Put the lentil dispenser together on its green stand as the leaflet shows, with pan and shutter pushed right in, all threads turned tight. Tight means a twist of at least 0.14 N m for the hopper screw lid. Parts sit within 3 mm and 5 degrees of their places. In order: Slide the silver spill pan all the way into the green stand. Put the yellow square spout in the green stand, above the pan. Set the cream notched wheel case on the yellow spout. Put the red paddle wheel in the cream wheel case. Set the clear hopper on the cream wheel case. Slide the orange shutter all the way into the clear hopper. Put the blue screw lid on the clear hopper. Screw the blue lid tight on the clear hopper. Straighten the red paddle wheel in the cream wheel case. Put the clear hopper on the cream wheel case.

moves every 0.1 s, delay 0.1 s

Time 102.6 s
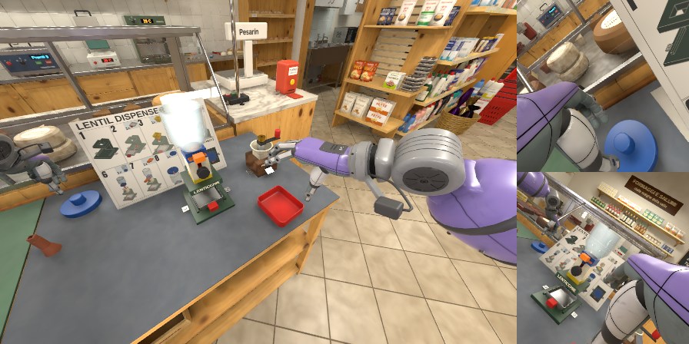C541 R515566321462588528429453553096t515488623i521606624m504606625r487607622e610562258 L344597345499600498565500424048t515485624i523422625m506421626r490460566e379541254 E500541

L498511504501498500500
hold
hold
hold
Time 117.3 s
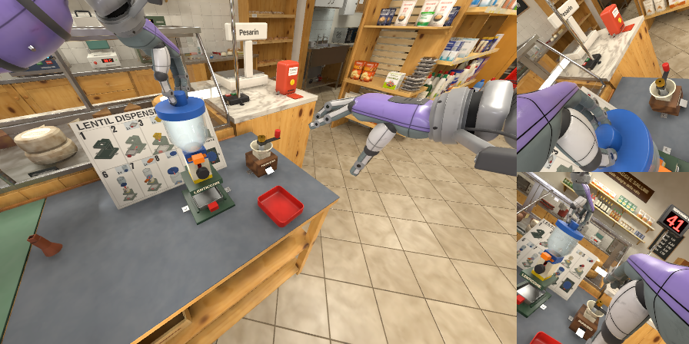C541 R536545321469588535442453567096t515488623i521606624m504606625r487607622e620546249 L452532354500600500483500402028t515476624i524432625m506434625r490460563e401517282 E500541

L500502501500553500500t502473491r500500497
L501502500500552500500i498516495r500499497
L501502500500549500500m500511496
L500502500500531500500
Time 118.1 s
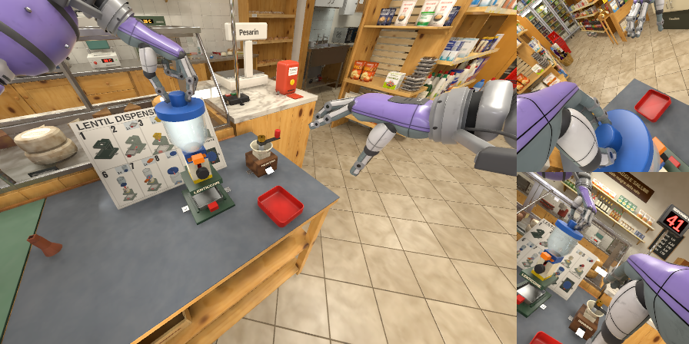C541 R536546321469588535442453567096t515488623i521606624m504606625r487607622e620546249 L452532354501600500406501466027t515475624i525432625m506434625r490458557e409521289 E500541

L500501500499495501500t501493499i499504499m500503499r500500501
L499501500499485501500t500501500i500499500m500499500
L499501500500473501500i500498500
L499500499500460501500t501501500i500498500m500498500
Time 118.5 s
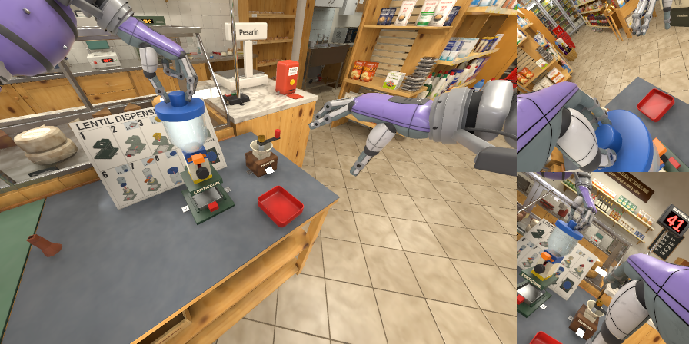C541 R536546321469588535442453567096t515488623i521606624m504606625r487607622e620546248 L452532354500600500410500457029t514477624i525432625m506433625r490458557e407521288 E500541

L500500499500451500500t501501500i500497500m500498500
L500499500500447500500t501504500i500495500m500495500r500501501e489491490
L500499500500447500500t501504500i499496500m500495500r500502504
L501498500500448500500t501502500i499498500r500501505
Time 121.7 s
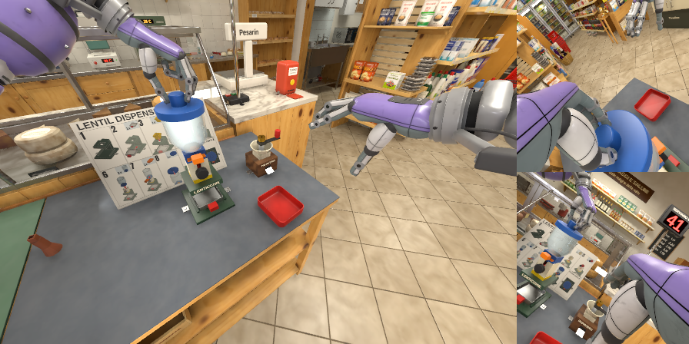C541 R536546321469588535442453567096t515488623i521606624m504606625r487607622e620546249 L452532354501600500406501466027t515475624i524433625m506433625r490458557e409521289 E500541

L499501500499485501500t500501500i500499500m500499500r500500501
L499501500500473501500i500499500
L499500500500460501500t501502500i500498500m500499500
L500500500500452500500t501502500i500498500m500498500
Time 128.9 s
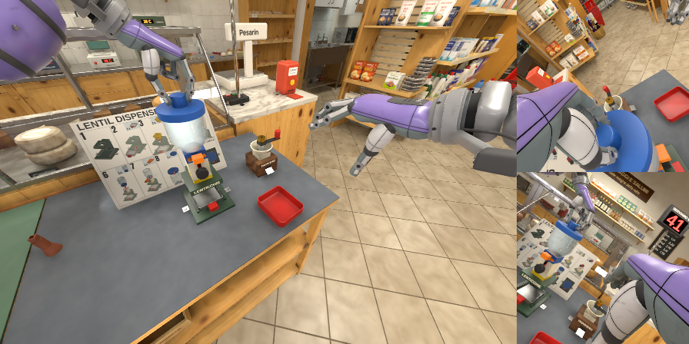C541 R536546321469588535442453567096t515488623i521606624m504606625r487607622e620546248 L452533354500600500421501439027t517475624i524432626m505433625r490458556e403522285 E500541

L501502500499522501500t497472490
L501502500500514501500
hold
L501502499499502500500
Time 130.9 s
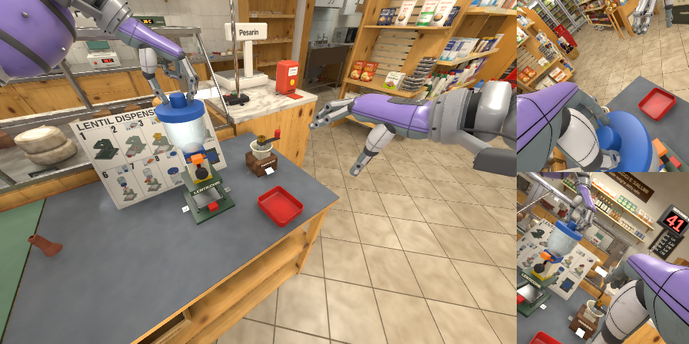C541 R536546321469588535442453567096t515488623i521606624m504606625r487607622e620546248 L452532354500600501409501460039t517480625i524426626m506427625r489459559e407522288 E500541

Lt499494500i499506500m500505500
Lt499494500
Lt499495500i500506500m500505500
Lt500501500i500506500m500505500
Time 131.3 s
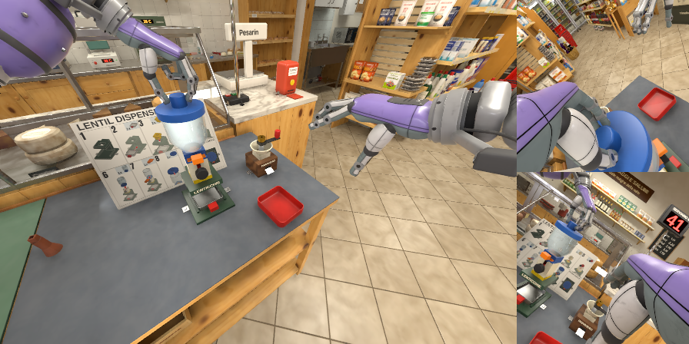C541 R536546321469588535442453567096t515488623i521606624m504606625r487607622e620546248 L452532354500600501409501460032t515477625i523431626m506430626r490460566e407522288 E500541

Lt500495499i500502499m500502499r500500499
Lt501490498i500504499m500503499r500500498
Lt501484496i499504498m500503498r500500497
Lt501486497m500504498r500500497
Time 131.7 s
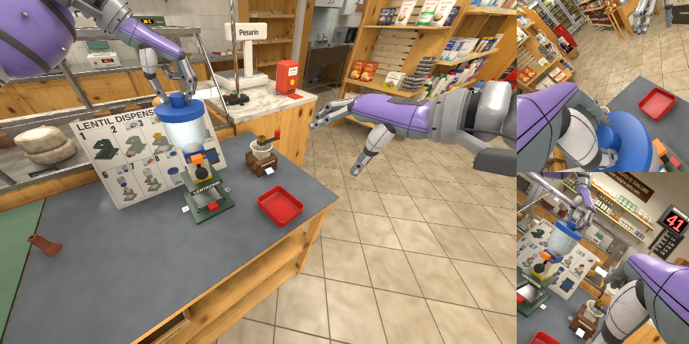C541 R536546321469588535442453567096t515488623i521606624m504606625r487607622e620546248 L452532354500600501409500460030t515477625i524432626m506432625r490460565e407522288 E500541

L500500500500495500500i499506498m500506498r500500497
L500500500500487500500i499507498r500500497
L500501501500487500500r500500497
hold
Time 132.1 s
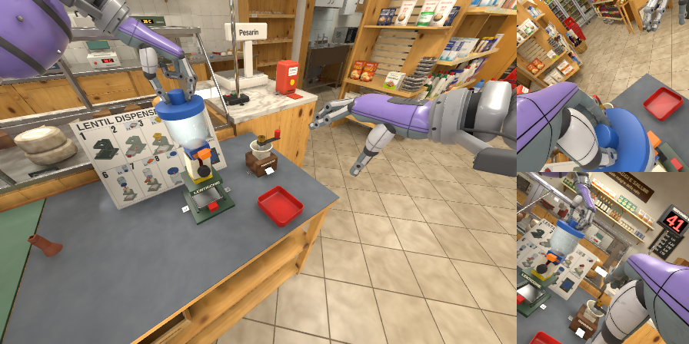C541 R536546321469588535442453567096t515488623i521606624m504606625r487607622e620546248 L452532354500600501414501449029t515476624i524432625m506431625r490460561e405522287 E500541

L500501500i499506499r500500497
hold
hold
Lr500499498
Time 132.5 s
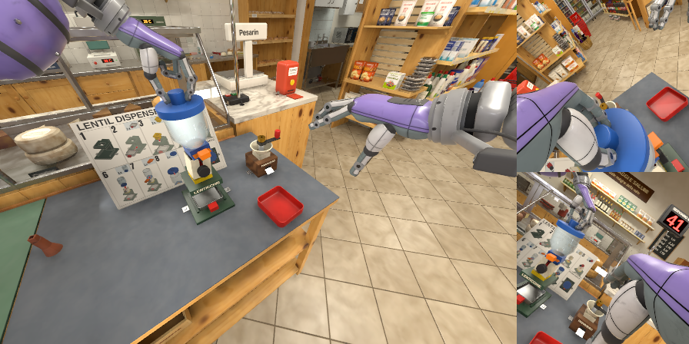C541 R536546321469588535442453567096t515488623i521606624m504606625r487607622e620546248 L452532354500600501415501447029t514476624i524433625m506431625r490460558e404522286 E500541

Lt501494499i500503500m500503500r500499500
Lt500501500i500499500m500499500r500500501
hold
Lt500501500i500497500m500498500
Lt500501500i500497500m500497500
Lt500503500i500495500m500496500
Lt501504499i500493500m500493500r500500503
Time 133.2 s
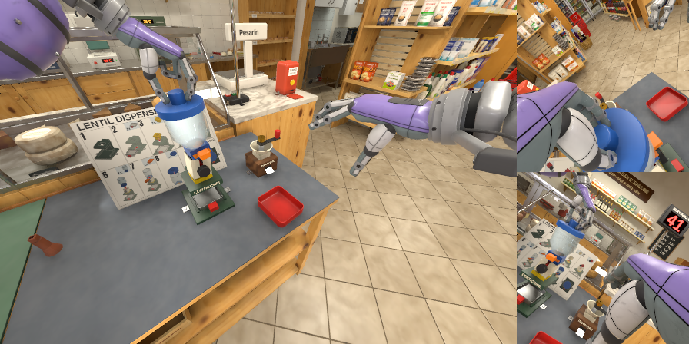C541 R536546321469588535442453567096t515488623i521606624m504606625r487607622e620546248 L452532354500600501415501447033t514478625i524431625m506429625r490459559e404522286 E500541

Lt501503500i500492501m500493501r500501505
Li500493501r500500506
Li500494500m501496500
L500495500i500496500m501498500r500500503
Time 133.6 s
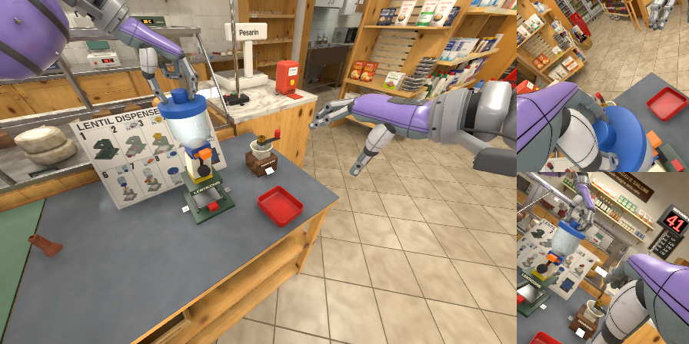C541 R536546321469588535442453567096t515488623i521606624m504606625r487607622e620546248 L452532354500600501415501447044t515482625i524424625m506423625r490460564e404522286 E500541

L499484499
L494476489i500502500m500502500
L485476473i500504500m500503500
L477482461500499500500
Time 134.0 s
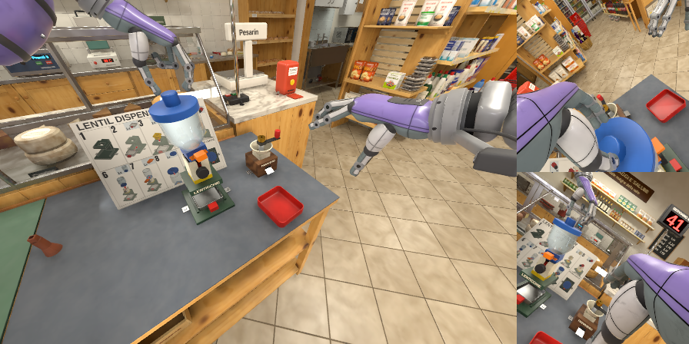C541 R536546321469588535442453567096t515488623i521606624m504606625r487607622e620546248 L450525350500600501415501447045t515482625i524422625m507422625r490460566e405520286 E500541

L474486457e469500471
L477489460e473498472
L480490464
L484492473
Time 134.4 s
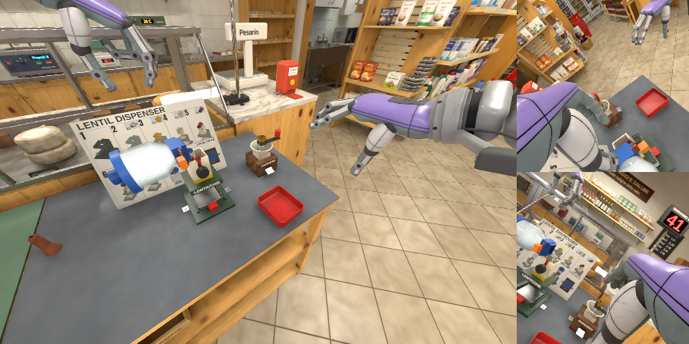C541 R536545321469588535442453567096t515488623i521606624m504606625r487607622e620546248 L440519333500600502416501446043t515482625i524425625m507424625r490460566e393519275 E500541

L489494481
L494498489
hold
L500500499
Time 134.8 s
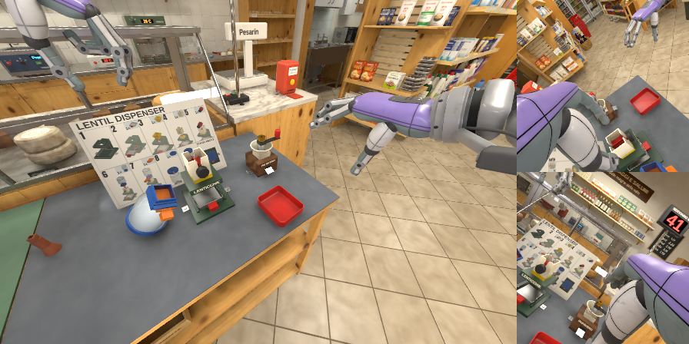C541 R536545321469588535442453567096t515488623i521606624m504606625r487607622e620546249 L436517326500600501416501446043t515482625i524425625m507424625r490460566e388519268 E500541

hold
hold
hold
hold
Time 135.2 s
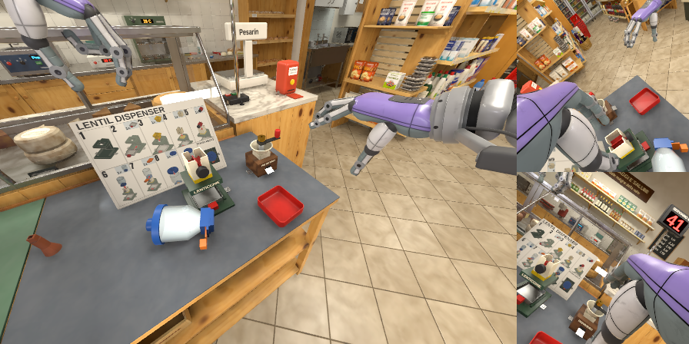C541 R536545321469588535442453567096t515488623i521606624m504606625r487607622e620546249 L436517325500600501416501446043t515482625i524425625m507424625r490460566e388519268 E500541

hold
hold
Rt500499500i500501500
Rt500494498i500507497m500504498r500502499
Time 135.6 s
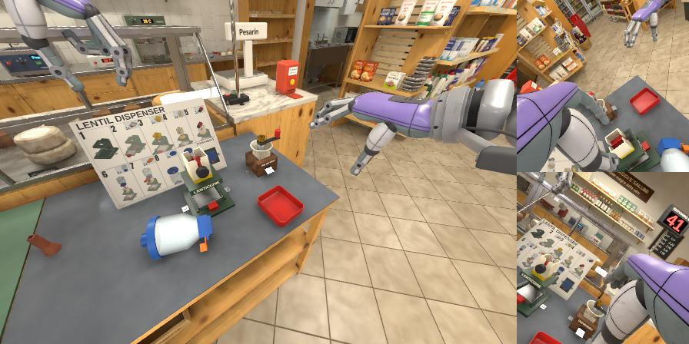C541 R536545321469588535442453567096t515488623i521606624m504606625r487607622e620546249 L436517326500600501416501446043t515482625i524425625m507424625r490460566e388519268 E500541

Rt499486493i500517490m500512493r500508496
Rt500480487i500522485m500519487r500514491
Rt501481486m500519486r500516489
Rt498488489i500511489r500516488
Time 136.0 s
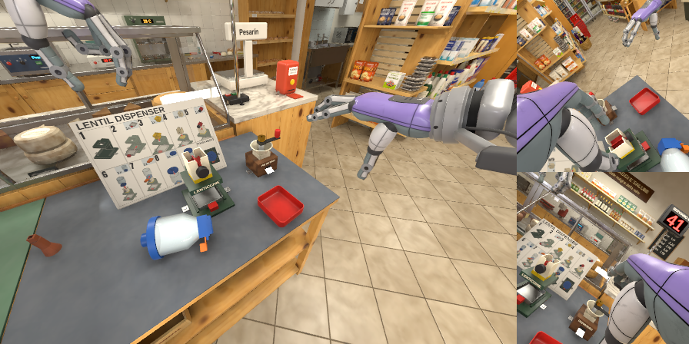C541 R536545321469588535442453567096t515472615i521623615m504620616r487617616e620546249 L436517326500600501416501446043t515482625i524425625m507424625r490460566e388519268 E500541

Rt500495494i500505494m500507494
Rr500507494
hold
B500499502
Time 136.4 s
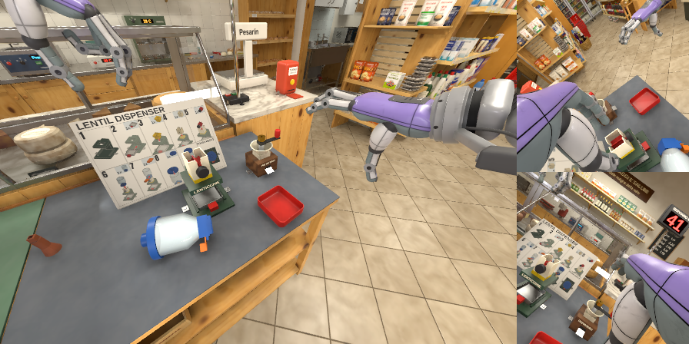C541 R536545321469588535442453567096t515464606i521630607m504630608r487630605e620546249 L436517326500600501416501446043t515482625i524425625m507424625r490460566e388519268 E500541

B501496511
B502492523
B504488536
B505484548
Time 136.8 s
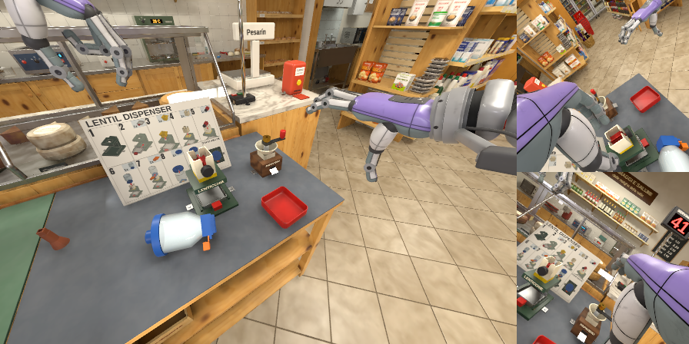C541 R536545321469588535442453567096t515464606i521630607m504631608r487631604e620546247 L436517326500600501416501446043t515482625i524425625m507424625r490460566e388519270 E500541

B507481557
B508478565
B508476570
L500500501 B508475575
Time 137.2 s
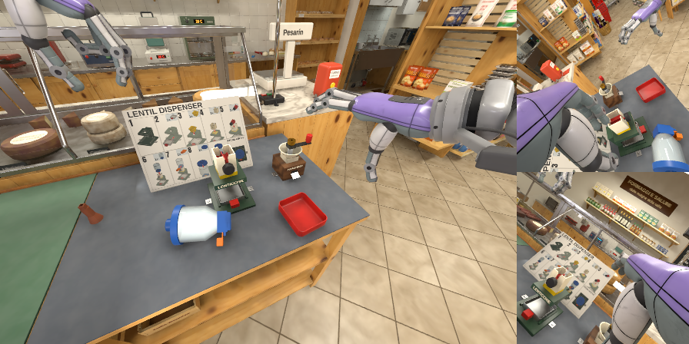C541 R536545321469588535442453567096t515464606i521630607m504631608r487631604e620546245 L436517326500600501416501446043t515482625i524425625m507424625r490460566e388519271 E500541

B509474578
B509475576
B509476572
B508477567
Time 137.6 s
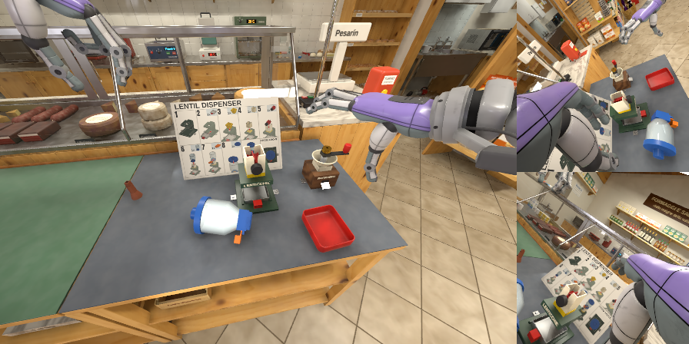C541 R536545321469588535442453567096t515464606i521630607m504631608r487631604e620546245 L436517326500600501416501446043t515482625i524425625m507424625r490460566e388519271 E500541

B506480558
B505484549
B504488539
B503492526
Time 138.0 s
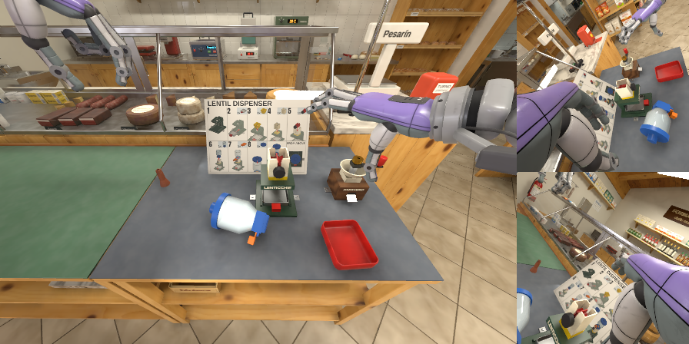C541 R536545321469588535442453567096t515464606i521630607m504631608r487631604e620546247 L436517326500600501416501446043t515482625i524425625m507424625r490460566e388519270 E500541

B501496511
hold
hold
hold
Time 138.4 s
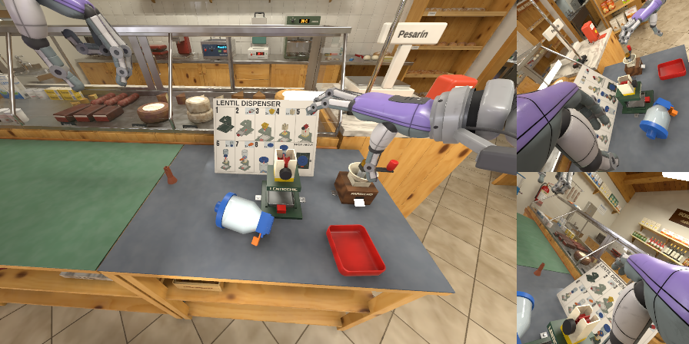C541 R536545321469588535442453567096t515464606i521630607m504631608r487631604e620546249 L436517326500600501416501446043t515482625i524425625m507424625r490460566e388519268 E500541

hold
hold
hold
hold
L511508500501503504500t500504500i500496500m500496500
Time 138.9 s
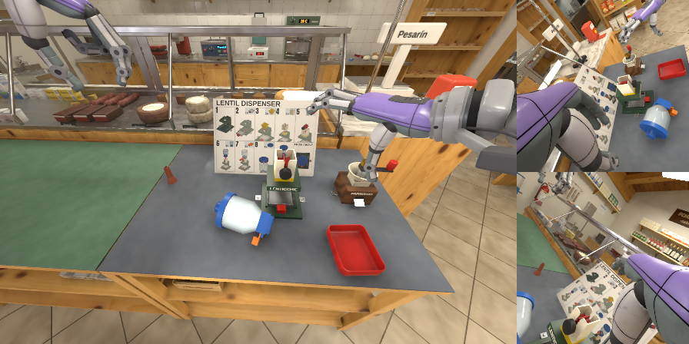C541 R536545321469588535442453567096t515464606i521630607m504631608r487631604e620546249 L436517326500600501416501446043t515482625i524425625m507424625r490460566e388519268 E500541

L524516501503507509500
L536524502505511513500m500497500
L544530502507514516500
L549534501509516517500
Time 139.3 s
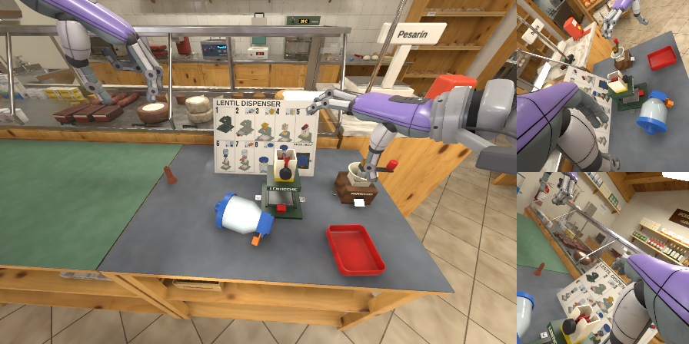C541 R536545321469588535442453567096t515464606i521630607m504631608r487631604e620546249 L447525326486599507410490457050t515485625i524421625m507421625r490460566e391520272 E500541

L549535501510516517500e521501522
L549535501511516516500
L549535500512516515500
L548535500512516515500
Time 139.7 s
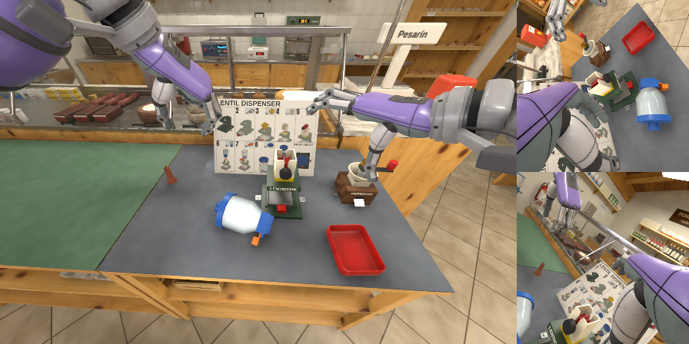C541 R536545321469588535442453567096t515464606i521630607m504631608r487631604e620546249 L467540328466590528407472476050t515486625i524421625m507421625r490460566e400521282 E500541

L548536500513516514500
L548536500515516513500
L548536500516516512500e535506519
L547536500516515511500
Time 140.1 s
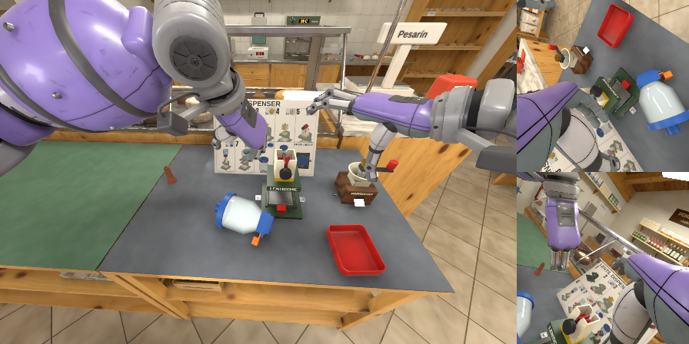C541 R536545321469588535442453567096t515464606i521630607m504631608r487631604e620546249 L488554329458573554411455490050t515486625i524421625m507421625r490460566e414524292 E500541

L546536500516516510500
L546537501517516509500
L544536502518516508500
L539532504516514506500
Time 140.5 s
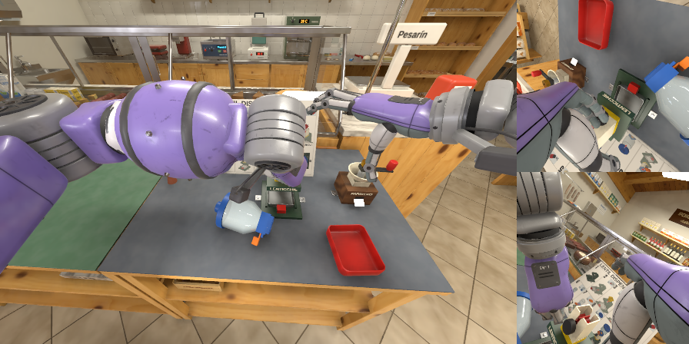C541 R536545321469588535442453567096t515464606i521630607m504631608r487631604e620546249 L508569330464550579417444497050t515486625i524421625m507421625r490460566e431529299 E500541

L531528506513511505500
L520523509510509503500
L510515511506505502500
L504508508503502501500
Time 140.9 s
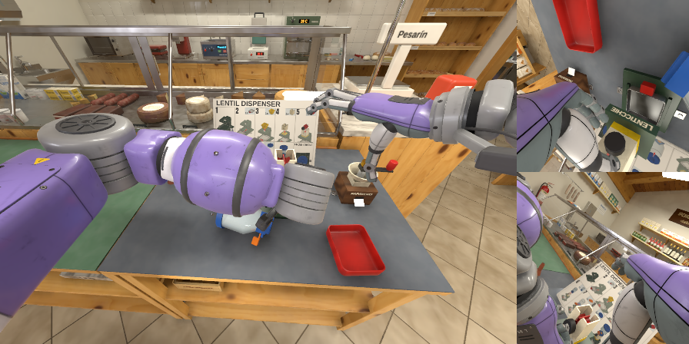C541 R536545321469588535442453567096t515464606i521630607m504631608r487631604e620546249 L520580333474532591421439499050t515486625i524421625m507421625r490460566e443536301 E500541

L501502503501501500500
hold
hold
hold
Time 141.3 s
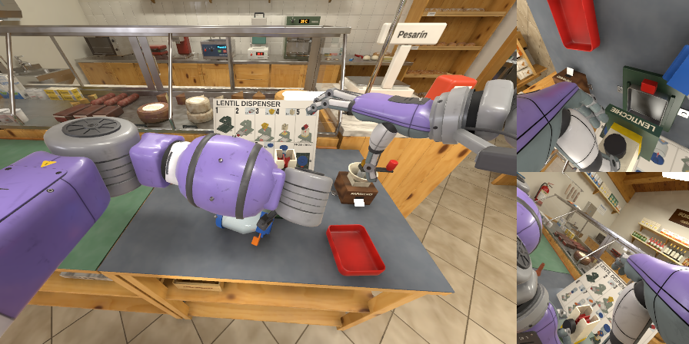C541 R536545321469588535442453567096t515464606i521630607m504631608r487631604e620546249 L521581335475531592421438499050t515486625i524421625m507421625r490460566e444537301 E500541

hold
L497503508
L495505515
L495506516e496498500
L497504513e497498500
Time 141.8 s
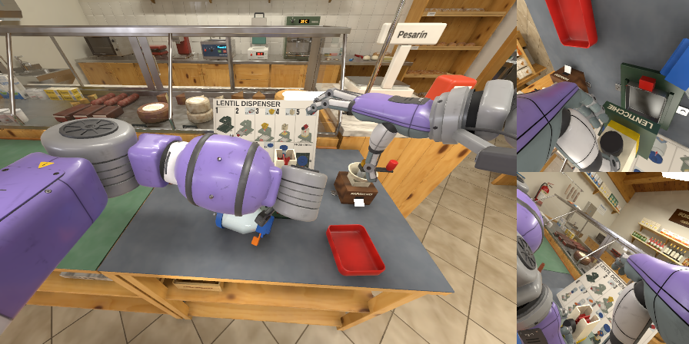C541 R536545321469588535442453567096t515464606i521630607m504631608r487631604e620546249 L520582338475531592421438499050t515486625i524421625m507421625r490460566e442538301 E500541

L498502507
hold
hold
hold
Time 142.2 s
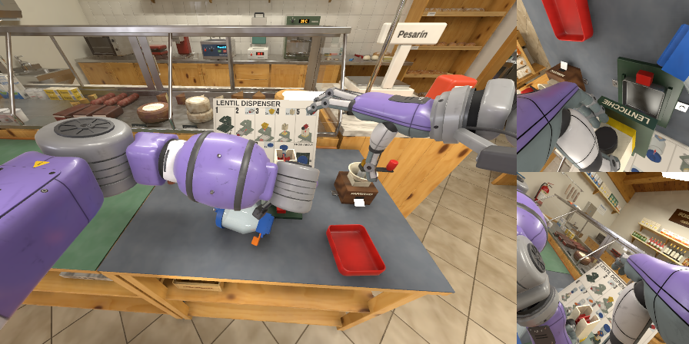C541 R536545321469588535442453567096t515464606i521630607m504631608r487631604e620546249 L519583341475531592421438499050t515486625i524421625m507421625r490460566e441537301 E500541

Lt500494500i500505500m500505500
hold
Lt500494500i500505500m500505500
Lt500495500i500505500m500505500
Lt500496500i500505500m500505500
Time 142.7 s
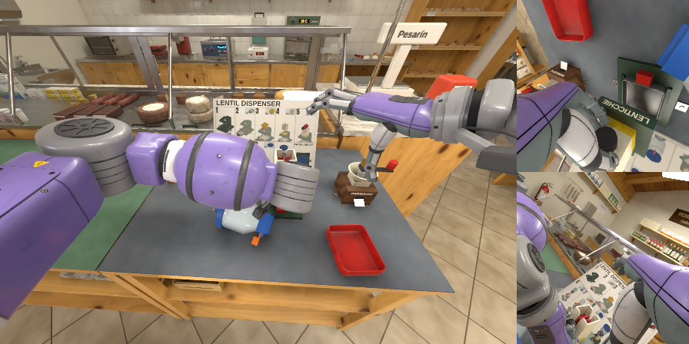C541 R536545321469588535442453567096t515464606i521630607m504631608r487631604e620546249 L519583341475531592421438499040t515480625i524425625m507425625r490460566e441537301 E500541

Lt500495500i500505500m500505500
Lt500495500i500505500m500505500
Lt500500499i500505500m499500500
Lt500497499i500501500m500501500
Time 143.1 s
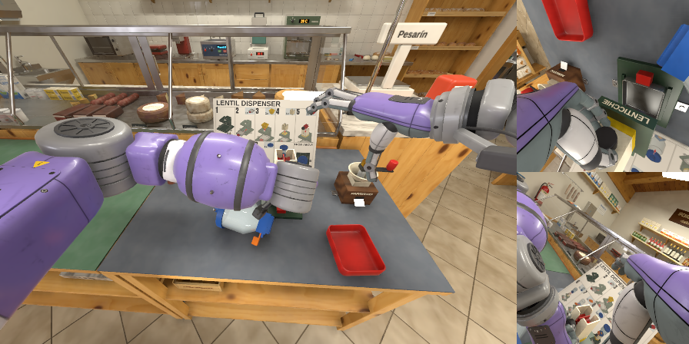C541 R536545321469588535442453567096t515464606i521630607m504631608r487631604e620546249 L519583341475531592421438499032t515477625i524431625m507430626r490460566e441537301 E500541

Lt501492498i499502499m500503499r500500499
Lt501486497i499503499m500505498r500500497
Li499505499m500506498
L500499500500499497500r500500497
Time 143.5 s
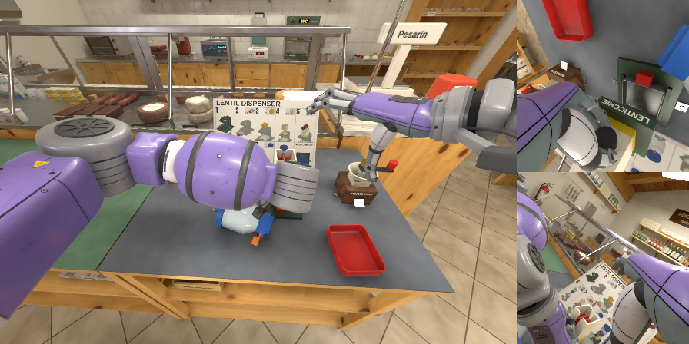C541 R536545321469588535442453567096t515464606i521630607m504631608r487631604e620546249 L519583341475531592421438499031t515476624i524431625m506430625r490460565e441537301 E500541

L500499500500500493500r500500497
L499500500500500488500r500500497
L499500500500500485500r500500497
L499499500500501483500
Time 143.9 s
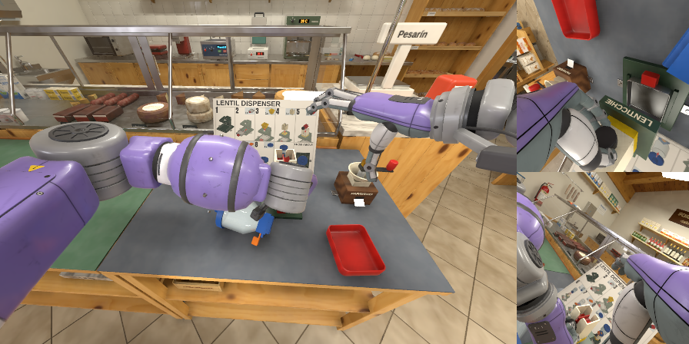C541 R536545321469588535442453567096t515464606i521630607m504631608r487631604e620546249 L519583341478534592415447499030t515475624i524431625m507430625r490460561e438539300 E500541

L499499500500501482500t501489498r500499497
L498500500500500484500
L499500500500500487500
L499500500500501490500r499499499
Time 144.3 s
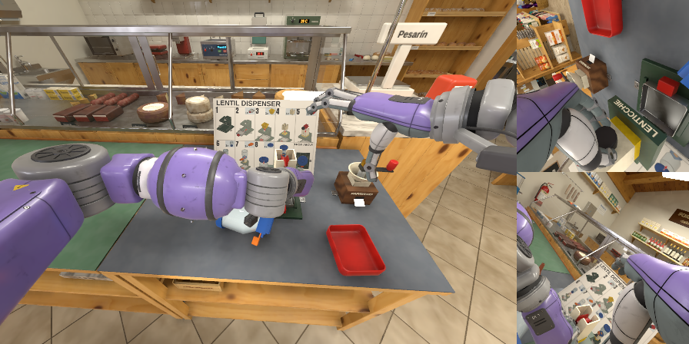C541 R536545321469588535442453567096t515464606i521630607m504631608r487631604e620546249 L519583341487538591405469500030t515475624i524431626m507430625r490459558e429546297 E500541

hold
hold
Lr500499499
hold
R499501500t500505505i500494505m500494505r500494505 Lt500494499i500503499m500503499
